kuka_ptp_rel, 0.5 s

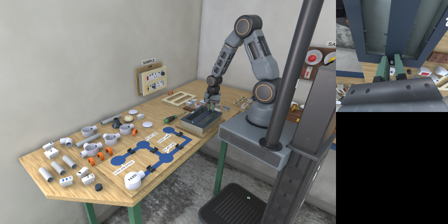R joints 2 26 133 -1 20 59, 387 -12 69, 2 -1 -100, 87 50 1, 16. Torso joints 577. Base. Camera -288 922 626, 68 -57 -46, -65 -76 0

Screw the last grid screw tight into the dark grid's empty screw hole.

PTP_REL {A1 0.06, A2 0.05, A3 -0.04, A4 0.54, A5 0.05, A6 -57.92}
